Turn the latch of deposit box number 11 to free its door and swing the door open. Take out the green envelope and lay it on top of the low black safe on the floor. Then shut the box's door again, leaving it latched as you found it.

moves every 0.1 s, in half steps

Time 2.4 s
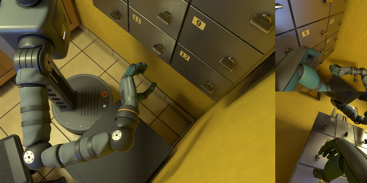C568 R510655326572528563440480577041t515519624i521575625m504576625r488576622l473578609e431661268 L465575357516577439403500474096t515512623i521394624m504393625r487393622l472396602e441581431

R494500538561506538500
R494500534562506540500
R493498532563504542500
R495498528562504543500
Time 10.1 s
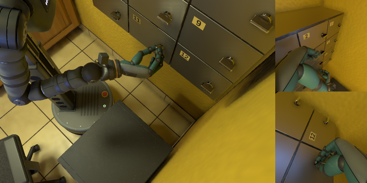C568 R519652348563500577574529439004t512536624i521551624m505558627r487554622l473551609e407668318 L465534357516577439403500474096t515512623i521394624m504393625r487393622l472396602e440540431

R498498501533500541500
hold
Rt511532485m500484492r501493497
hold
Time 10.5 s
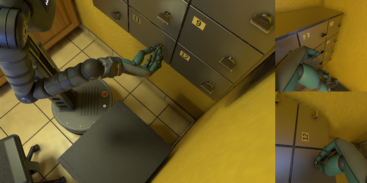C568 R519652348564500577567549445004t512536624i521551624m505559627r487554623l473551609e411670320 L465534357516577439403500474096t515512623i521394624m504393625r487393622l472396602e440540431

hold
R492498498495502491500e485494490
R483498491489506481500t512532484i499491496m499483491
R473498485488510475500
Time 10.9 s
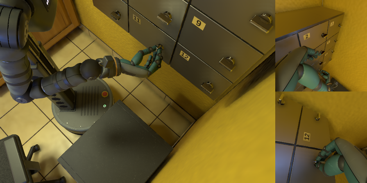C568 R518652348566498575570540440004t513537624i521552624m504559627r487553622l473551609e407669319 L466534358516577439404499474096t515512623i521394624m504393625r487393622l472396602e440540431

R461498481487514473500
R454498480487516473500
R460498486488516475500
R464498490488516475500i499488495m502484493r500499500
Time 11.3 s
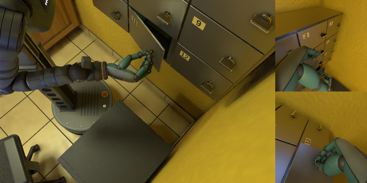C568 R509652343574492567567519428004t516536624i521553625m503557625r488549620l473551609e393665326 L464534357516577439403500474096t515512623i521394624m504393625r487393622l472396602e440540431

R465496492488516475500
R462494494491514477500
R458494494495514480500
R457494497500514484500t507532484i499486494m502487494
